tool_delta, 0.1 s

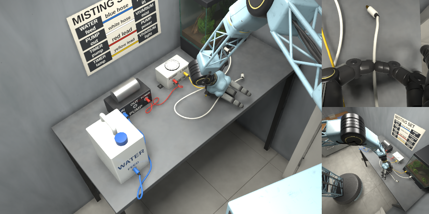R 213 1078 956, 48 80 36, 68 -7 -73, 0, tips 0 -13 158, 30 94 176, 0 6 160, -30 94 177. Camera 1106, -6 78 63, 100 8 0

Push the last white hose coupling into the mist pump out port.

R500500500500500500500t500507496i500501500m500489494r500500500
